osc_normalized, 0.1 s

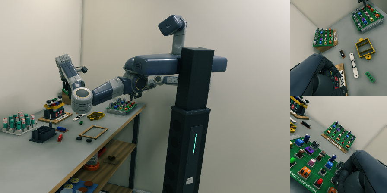R 570 -91 60, 18 31 -93, 63 69 35, 0, tips 21 44 80, 18 43 123, 6 44 75, -10 40 66, -22 38 60. L 406 411 169, 0 0 -100, -82 58 0, 11, tips 15 -28 124, 15 -65 125, 6 -43 74, -10 -40 66, -21 -39 59. Base. Camera -1182 1041 650, 79 -56 -26, -56 -82 9

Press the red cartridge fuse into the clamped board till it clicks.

[0.011, 0.001, 0.002, -0.008, 0.009, -0.021, 1.00, 0.000, 0.000, 0.000, -0.007, 0.022, 0.005, 0.000, 0.000, 0.000, 0.000, 0.000, 0.000, 0.000, 0.000, 0.000, 0.000, 0.000, 0.000, 0.000, 0.000, 0.000, 0.79, 0.000, 0.000, 0.000, 0.000, 0.000, 0.000, 0.000, 0.000, 0.000, 0.000, 0.000, 0.000, 0.000, 0.000, 0.000, 0.000, 0.000, 0.000]
